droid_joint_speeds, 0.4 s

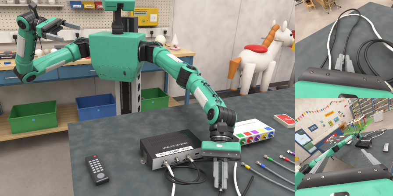R joints 74 26 -32 101 -73 66 1, 564 -13 378, 4 98 -19, 95 -10 -31, 110. L joints 81 40 -72 22 94 -42 -43, 891 639 18, 75 4 -66, -16 -96 -24, 9. Torso joints 509. Camera 1405 548 492, -89 -23 -40, -25 97 1

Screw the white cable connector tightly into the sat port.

[0.00, 0.00, 0.00, 0.00, 0.00, 0.00, 0.00, 0.00, -0.02, 0.05, 0.09, 0.03, 0.06, -0.07, -0.47, 0.94, 0.000]
